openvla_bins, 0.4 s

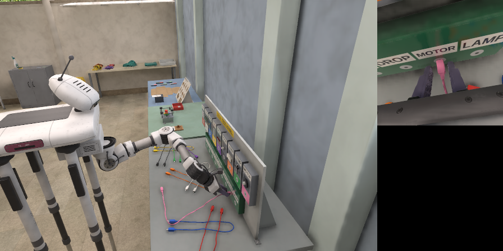R 190 341 1170, 73 56 40, 18 41 -90, 30. Base. Camera 879, -4 -91 -42

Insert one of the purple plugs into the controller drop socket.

108 111 127 128 135 131 81 128 128 128
